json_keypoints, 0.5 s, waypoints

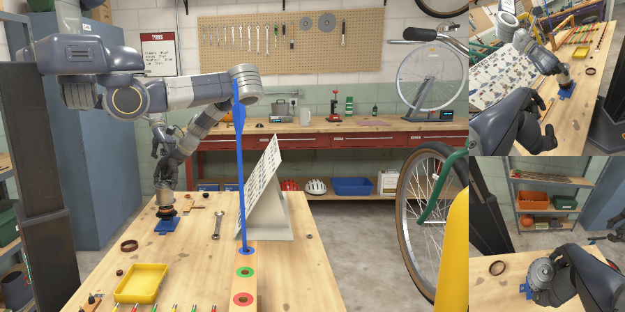R 256 -14 1009, -36 -26 -89, -30 94 -15, 42, tips 16 8 125, 15 84 124, 6 45 63, -10 43 56, -22 42 51. L 336 181 1045, -26 -4 -97, -15 99 0, 17, tips 17 -25 107, 17 -70 108, 7 -43 74, -10 -40 66, -22 -39 60. Base. Camera -221 -1005 1393, 60 76 -26, 78 -63 -3
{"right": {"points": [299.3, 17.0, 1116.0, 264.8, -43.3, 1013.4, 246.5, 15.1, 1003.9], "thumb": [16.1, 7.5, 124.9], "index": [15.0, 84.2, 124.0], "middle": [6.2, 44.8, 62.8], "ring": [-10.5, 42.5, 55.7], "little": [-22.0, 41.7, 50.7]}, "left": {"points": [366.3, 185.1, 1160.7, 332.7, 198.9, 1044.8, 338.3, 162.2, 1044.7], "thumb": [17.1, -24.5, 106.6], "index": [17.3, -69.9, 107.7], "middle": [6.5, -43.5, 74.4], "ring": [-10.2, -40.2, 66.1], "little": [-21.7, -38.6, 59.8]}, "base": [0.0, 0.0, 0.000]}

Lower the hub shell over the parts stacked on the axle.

{"right": {"points": [299.3, 17.3, 1089.8, 262.6, -35.8, 986.0, 248.7, 8.3, 978.9], "thumb": [16.2, 21.6, 123.8], "index": [16.0, 72.7, 123.1], "middle": [6.3, 44.8, 62.8], "ring": [-10.7, 42.8, 55.4], "little": [-21.6, 41.7, 50.7]}, "left": {"points": [366.2, 184.9, 1160.8, 332.7, 198.8, 1044.9, 338.3, 162.1, 1044.8], "thumb": [17.0, -24.6, 106.6], "middle": [6.5, -43.5, 74.6], "ring": [-10.3, -40.2, 66.0], "little": [-21.4, -38.6, 59.8]}, "base": [0.0, -0.1, 0.000]}
